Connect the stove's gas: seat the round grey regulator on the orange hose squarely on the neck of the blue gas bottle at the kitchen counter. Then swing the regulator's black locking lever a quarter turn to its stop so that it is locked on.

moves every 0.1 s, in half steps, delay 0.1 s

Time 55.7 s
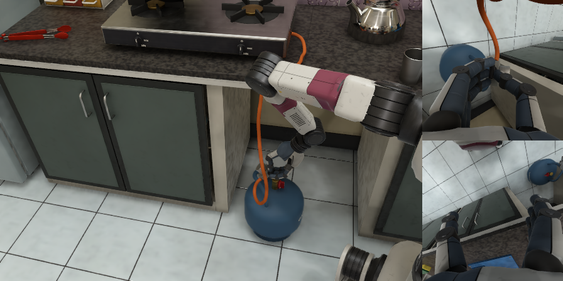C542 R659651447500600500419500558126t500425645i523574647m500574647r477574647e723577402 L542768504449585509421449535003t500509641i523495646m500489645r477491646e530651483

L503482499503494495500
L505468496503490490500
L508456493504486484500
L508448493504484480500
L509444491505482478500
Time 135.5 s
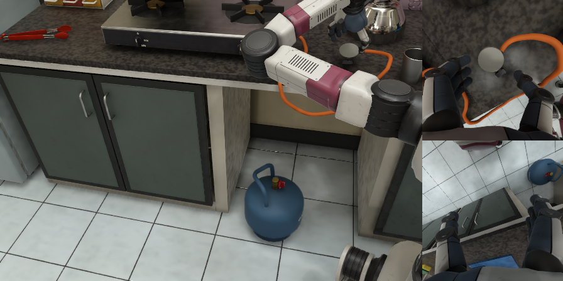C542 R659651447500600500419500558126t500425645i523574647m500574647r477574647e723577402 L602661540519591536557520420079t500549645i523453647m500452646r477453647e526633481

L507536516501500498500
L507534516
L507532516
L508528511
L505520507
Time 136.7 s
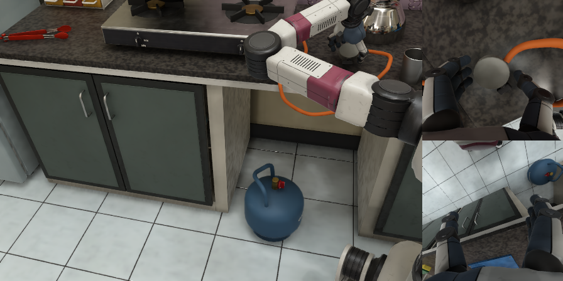C542 R659651447500600500419500558126t500425645i523574647m500574647r477574647e723577402 L605672545520591537557520420077t500549645i523455647m500454646r477455647e527635482

Lt500497500i500505500m500505500r500505500
Lt500497500i500505500m500505500r500505500
Lt500497500i500505500m500505500r500505500
Lt500495500i500505500m500505500r500505500
Lt500495500i500505500m500505500r500505500
Lt500495500i500505500m500505500r500505500
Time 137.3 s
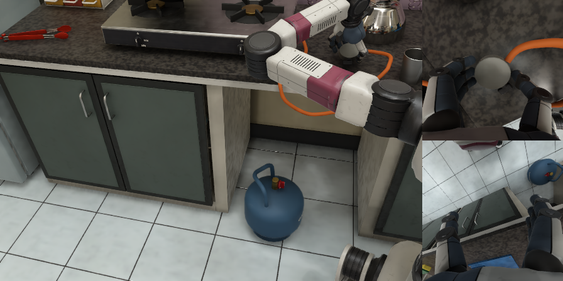C542 R659651447500600500419500558126t500425645i523574647m500574647r477574647e723577402 L604672546520591537557520420065t500544645i523462647m500461647r477462647e527635482

Lt500495500i500505500m500505500r500505500
Lt500501500i500505500m500499500r500505500
Lt500501500i500505500m500499500r500505500
Li500505500r500505500
Li500505500r500505500
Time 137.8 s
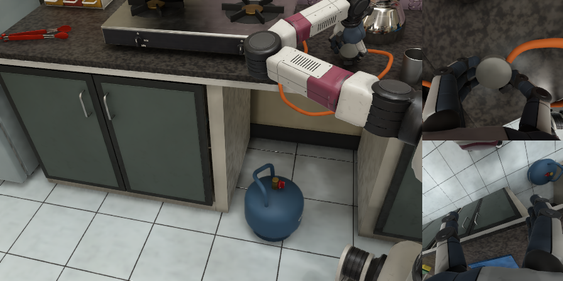C542 R659651447500600500419500558126t500425645i523574647m500574647r477574647e723577402 L604672546520591537557520420061t500542645i523469647m500463647r477469647e527635482

Li500500499r500505500
Li500499500r500505500
Li500499500r500505500
Lt500489499i500507499m500505499r500504499
Lt500477496i500512497m500511498r500510497
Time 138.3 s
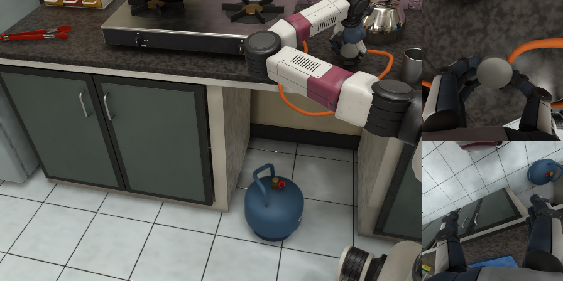C542 R659651447500600500419500558126t500425645i523574647m500574647r477574647e723577402 L604672546520591537557520420062t500543645i523470647m500463647r477474647e527635482

Lt500468492i500516496m500516497r500515495
hold
Lt500469492i500517496m500516497r500517495
Lt500470492
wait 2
L496490498501496498500
L494478494499492497500
L491460488499488497500
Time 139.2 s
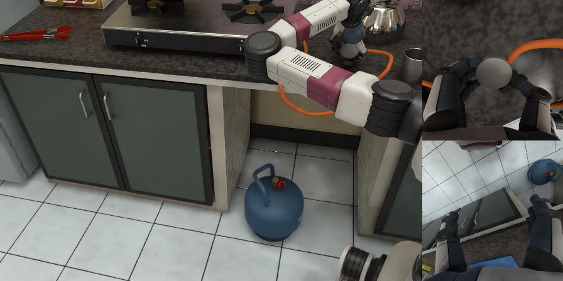C542 R659651447500600500419500558126t500425645i523574647m500574647r477574647e723577402 L604671545520591537559519421057t500540645i523472646m500466646r477475647e527635481

L485442482497482496500
L472428473495474493500
L458426463493468492500
L448438458494466490500
L441454454495464488500
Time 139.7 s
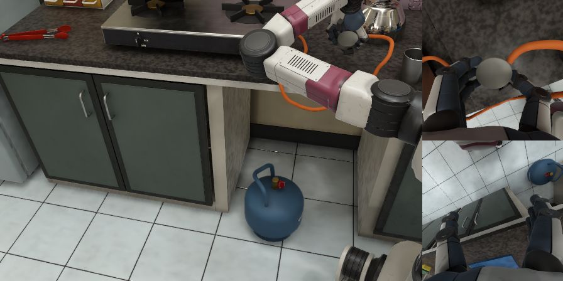C542 R659651447500600500419500558126t500425645i523574647m500574647r477574647e723577402 L598657540517591538573514433057t500540645i523472646m500466646r477475647e524633479

L434470450496464486500
L429478450496464486500e452494430
L428484449496464486500e453490424
L429486447496464486500e456492419
L428486449496466486500
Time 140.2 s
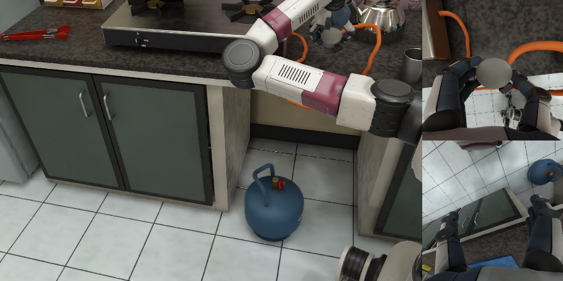C542 R659651447500600500419500558126t500425645i523574647m500574647r477574647e723578402 L578649525515590542593501464057t500540645i523472646m500466646r477475647e510631458

L425486450496466486500
L421488452495464488500
L419490456492464489500
L417492459492464489500
L412492461492464489500
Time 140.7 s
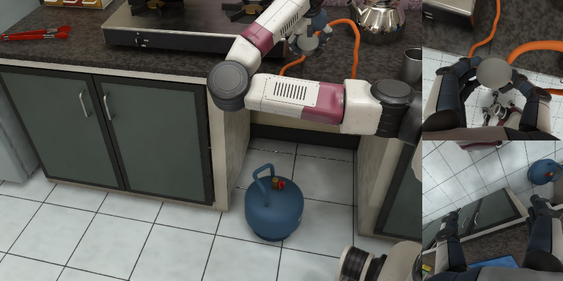C542 R659651447500600500419500558126t500425645i523574647m500574647r477574647e723578402 L558646513512590543599489496057t500540645i523472646m500466646r477475647e502633435

L407494465491464491500
L404496470489464491500
L400498475488464493500
L395500479488466493500
L392504484487466495500e499498468
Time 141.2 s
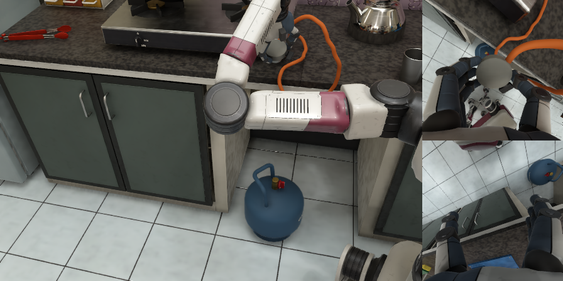C542 R659651447500600500419500558126t500425645i523574647m500574647r477574647e723578402 L532645504506592538594481530057t500540645i523472646m500466646r477475647e501633419

L392506489484468496500e500494484
L390508492484468496500e501482489
L391508495483468498500e503458486
L394506494485470499500e504454493
L395506495486470497500
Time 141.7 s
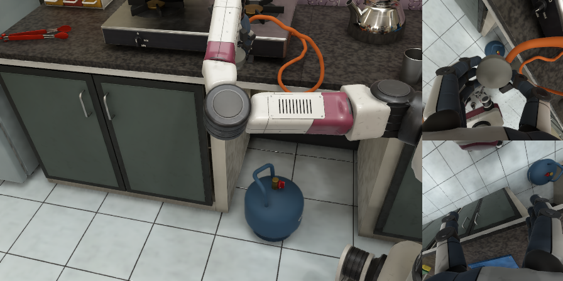C542 R659651447500600500419500558126t500425645i523574647m500574647r477574647e723578402 L506647502502596528581482556057t500540645i523472646m500466646r477475647e501629416

L409506496488474498500
L429506497489480499500e506462510
L453502499493486501500e506466506
L470500497496490503500e503482504
L485500499497496501500e501494503
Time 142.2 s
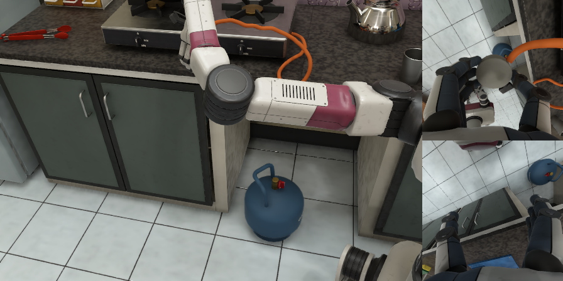C542 R659651447500600500419500558126t500425645i523574647m500574647r477574647e723577402 L484649501500598518567486573057t500540645i523472646m500466646r477475647e502620418

hold
hold
hold
hold
Le508470490
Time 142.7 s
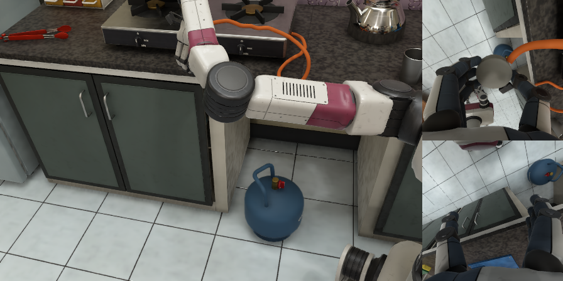C542 R659651447500600500419500558126t500425645i523574647m500574647r477574647e723577402 L483649501500598518566487574057t500540645i523472646m500466646r477475647e502620418

Le516440484
Le522426485
Le525424488
Le528424495
Le532426499
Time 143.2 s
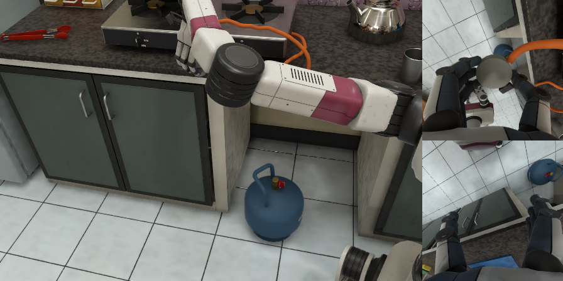C542 R659651447500600500419500558126t500425645i523574647m500574647r477574647e723577402 L483649501499598517566487574056t500540645i523472646m500466646r477475647e506606416

Le536430506
Le539432512
Le540434518
Le534448517
hold
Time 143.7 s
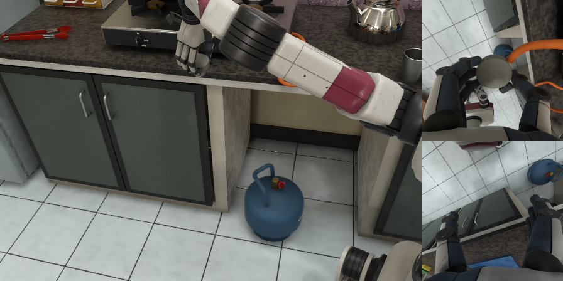C542 R659651447500600500419500558126t500425645i523574647m500574647r477574647e723577402 L483649501500598517566487574056t500540645i523472646m500466646r477475647e517586419

hold
hold
L500506500
L500518500497502501500
L500536500496506503500
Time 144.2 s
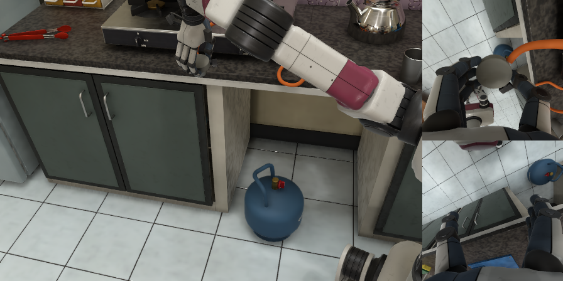C542 R659651447500600500419500558126t500425645i523574647m500574647r477574647e723577402 L483650501499598517566487574056t500540645i523472646m500466646r477475647e517585419

L500554500495508504500
L500572500493512505500
L500586500493514505500
L501596503492516507500
L501598503492516507500e482532529
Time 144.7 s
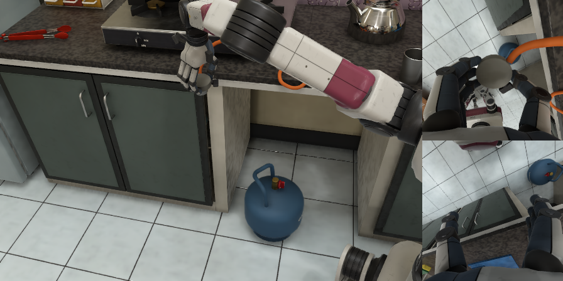C542 R659651447500600500419500558126t500425645i523574647m500574647r477574647e723577402 L483669501497599513574493567056t500540645i523472646m500466646r477475647e515588423

L502598501491516509500
L502598501492516507500
L506598501492516507500
L510598503492518507500
L516596504492520507500e490538543
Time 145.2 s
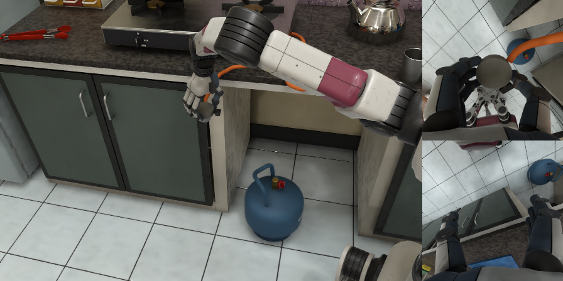C542 R659651447500600500419500558126t500425645i523574647m500574647r477574647e723577402 L484696502493600506583503556056t500540645i523472647m500466646r477475647e511597432

L520596504493520505500
L526596507493520505500
L532596508492520507500r500518493
L538596510493520505500
L544592511493520505500
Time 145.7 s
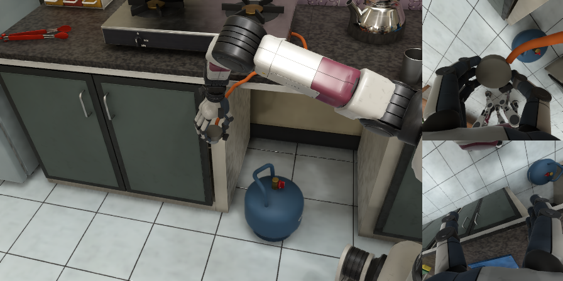C542 R659651447500600500419500558126t500425645i523574647m500574647r477574647e723577402 L491721504490599503591508541056t500539644i523471647m500465647r477475647e510607445

L548588513493522505500
L553586516495522504500
L558582516495522504500t500472493i500519495m500518496
L560578515495522504500
L561574518495522504500
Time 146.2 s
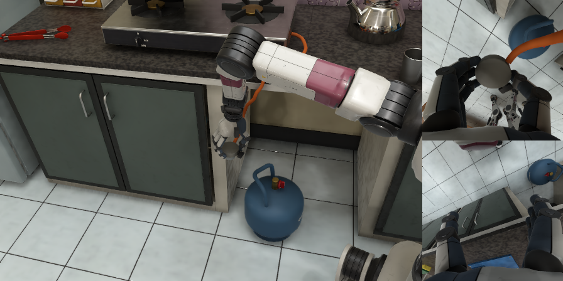C542 R659651447500600500419500558126t500425645i523574647m500574647r477574647e723577402 L505744508490599502597509523056t500539644i523471647m500464647r477474647e512620459

L559572517495520504500
L553562516495518504500
L543550512495516504500
L529534509
L518522505498506504500
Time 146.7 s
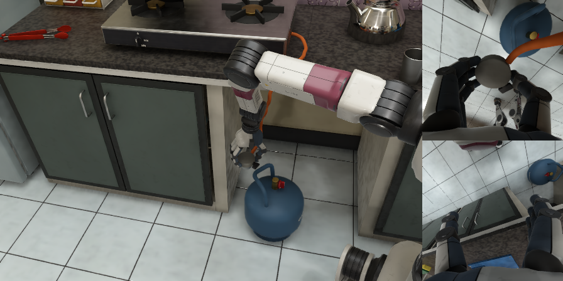C542 R659651447500600500419500558126t500425645i523574647m500574647r477574647e723577402 L519759511491600501599509508056t500538644i523471647m500464647r477474647e516634468

hold
L502504501497504505500
hold
hold
L493492501
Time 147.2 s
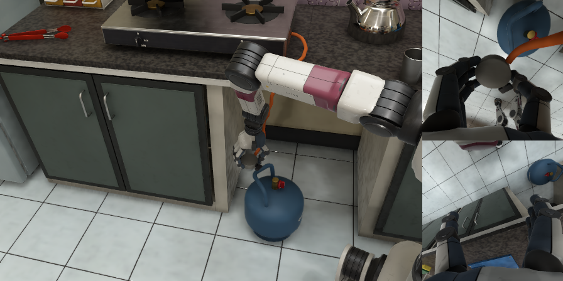C542 R659651447500600500419500558126t500425645i523574647m500574647r477574647e723577402 L520761512491600501599508506056t500538644i523471647m500464647r477474647e517636469

L489482499500500504500
L485464494
L480444491499500502500
L472422489500498500500
L467408486500498500500
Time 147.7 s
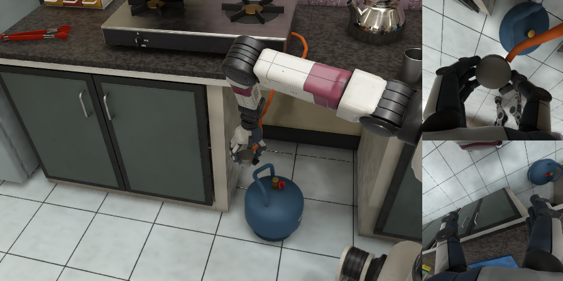C542 R659651447500600500419500558126t500425645i523574647m500574647r477574647e723577402 L517752510492600501599507508056t500538644i523471647m500464647r477474646e514630466

L465400485503500499500
L464400482503500499500
L466398483501498498500
L467398484501500498500
L471396486501500498500
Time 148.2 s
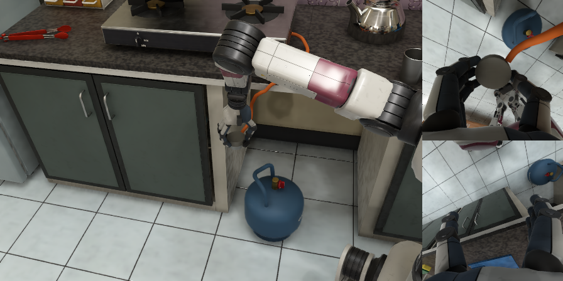C542 R659651447500600500419500558126t500425645i523574647m500574647r477574647e723577402 L508726506496600503599504512056t500538644i523471647m500464647r477474646e510612450

L477396487498502499500
L484394491
L493394496497504501500
L500392500496506500500
L506392501495508502500
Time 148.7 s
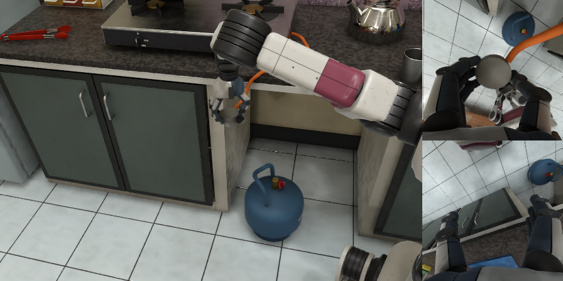C542 R659651447500600500419500558126t500425645i523574647m500574647r477574647e723577402 L503697504498600502599502513056t500539644i523471647m500465647r477475646e511599435

L513394505494508503500
L521396507495508502500
L529398509493512501500e515476490
L537400507493518501500
L550408505495526497500
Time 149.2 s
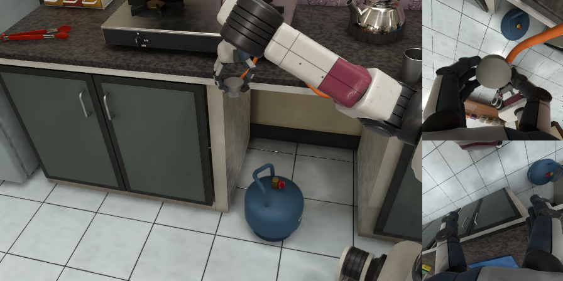C542 R659651447500600500419500558126t500425645i523574647m500574647r477574647e723578402 L510667505497600496600504506056t500539644i523471647m500465647r477475646e516589431

L558416502496532495500
L563434498498536492500
L563452494499538490500
L560466490500538491500
L559476489501538489500
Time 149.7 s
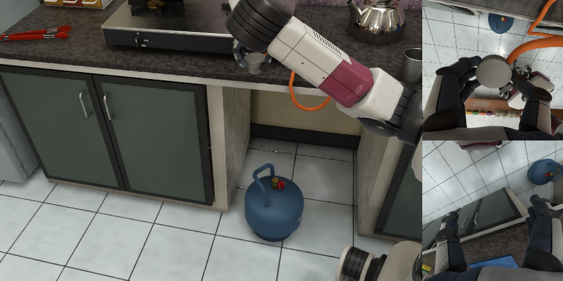C542 R659651447500600500419500558126t500425645i523574647m500574647r477574647e723578402 L525651505502600496598498479056t500539644i523472647m500465647r477475646e518585429

L556484490500538488500e485518494
L556490490500538488500
L554496489502538488500
L554500489502536488500
L552502488502536488500
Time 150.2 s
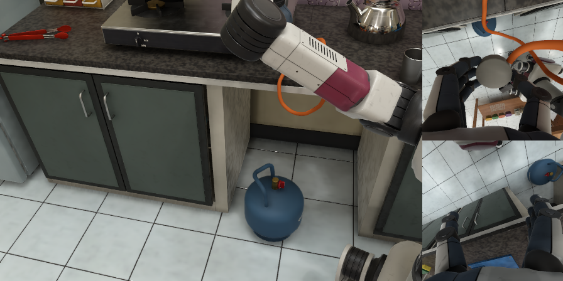C542 R659651447500600500419500558126t500425645i523574647m500574647r477574647e723577402 L540647502511599497584489448056t500540644i523472647m500465646r477475646e515589427

L552502488502536488500
L553502486502536488500
L555504487502536488500
L554504489502536488500
L554504489501534487500
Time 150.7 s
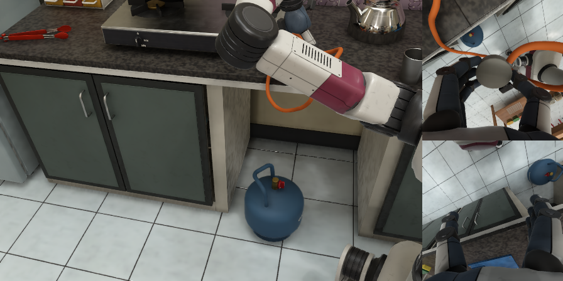C542 R659651447500600500419500558126t500425645i523574647m500574647r477574647e723577402 L554648499520598495561484423056t500540644i523472647m500465646r477475646e512594428

L554502489501534487500
L552502488503534486500
L552502488503534486500
L549502490502532488500
L536502492500524491500
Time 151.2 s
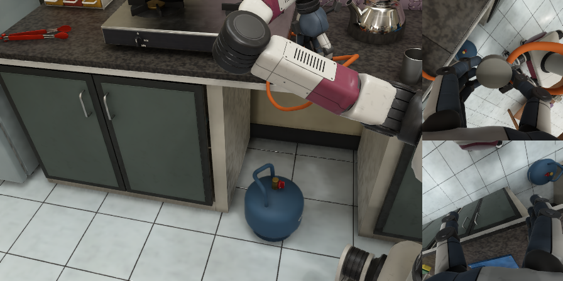C542 R659651447500600500419500558126t500425645i523574647m500574647r477574647e723577402 L570649495529595490529481406056t500540644i523472647m500465646r477475646e510601435

L522500494500514496500
L511498497499506497500
L504498497
hold
hold
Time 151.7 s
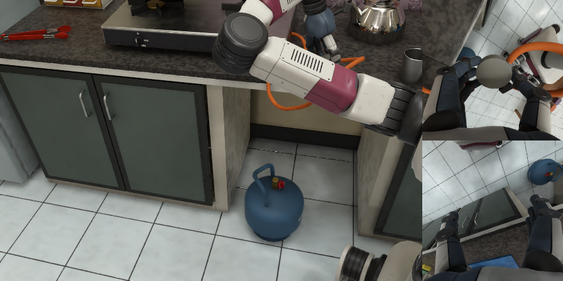C542 R659651447500600500419500558126t500425645i523574647m500574647r477574647e723577402 L573649494531594488522481404056t500540644i523472647m500465646r477475646e509603437

hold
hold
hold
L501498498
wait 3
L499506497499504502500
L499518497499510506500
L502536496499516511500
L503552495497522514500
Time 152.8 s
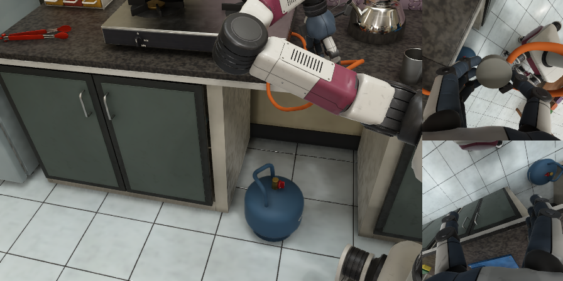C542 R659651447500600500419500558126t500425645i523574647m500574647r477574647e723577402 L573651494529595487519481404056t500540644i523472647m500465646r477475646e509603438

L502562492498528517500
L503568490497532519500e502522542
L503572490497532519500e500542550
L502572492497532519500e498560554
L502574492499532518500e502564551
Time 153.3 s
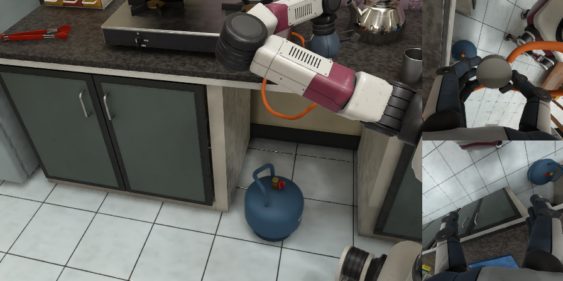C542 R659651447500600500419500558126t500425645i523574647m500574647r477574647e723577402 L574668492510597480497480402056t500540644i523472647m500465646r477475646e510609449

L502576492499532518500e507558550
L501580494500534516500e510546544
L498586495500534516500
L498592495499534513500
L497596496500534512500
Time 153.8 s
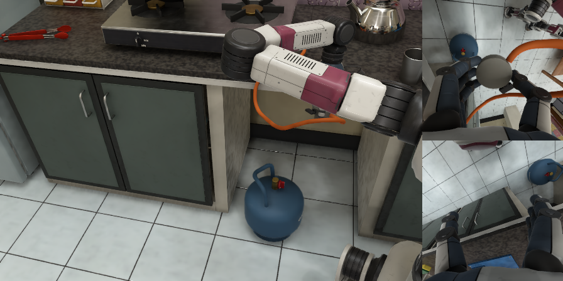C542 R659651447500600500419500558126t500425645i523574647m500574647r477574647e723577402 L573690490489597480470477407056t500540644i523472647m500466646r477475646e513622461

L494598499501534510500
L493598501502532508500
L492598502503530504500
L491598504503528499500
L487598507502526496500
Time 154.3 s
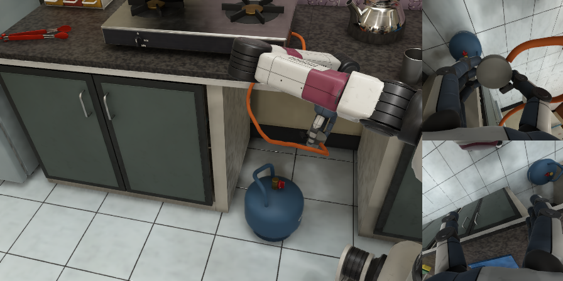C542 R659651447500600500419500558126t500425645i523574647m500574647r477574647e723577402 L572717490476596486446475420056t500540644i523472647m500466646r477476646e517632470

L484598507503524495500
L484598512502524492500
L483596514503522490500t500470494i500518494r500516495
L483596514503520490500
L481594517501520489500
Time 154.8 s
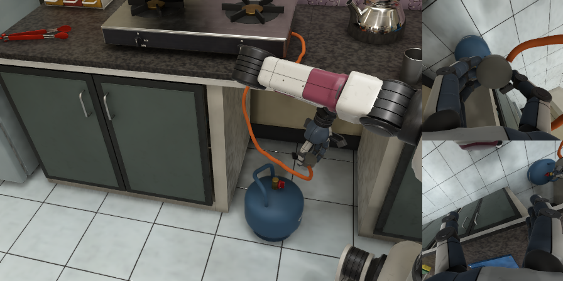C542 R659651447500600500419500558126t500425645i523574647m500574647r477574647e723577402 L568744493478597494429480433056t500540644i523472647m500466646r477476646e520641474

L479592525501520489500
L476588535500516488500
L474582547499512486500e511542504
L472576560499510486500
L467566569497508485500
